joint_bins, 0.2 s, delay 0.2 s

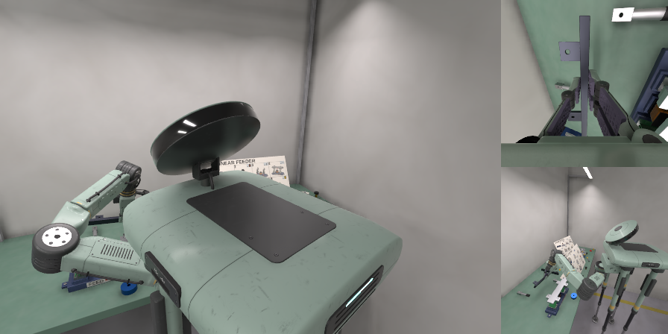R joints -67 109 70 115 -96 -86 -128, 721 39 998, 40 3 -92, -89 26 -38, 12. Torso joints 605. Base. Camera -350 326 1580, 69 -64 -33, -67 -74 3

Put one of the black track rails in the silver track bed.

116 129 117 116 97 101 147 0 128 128 128 128
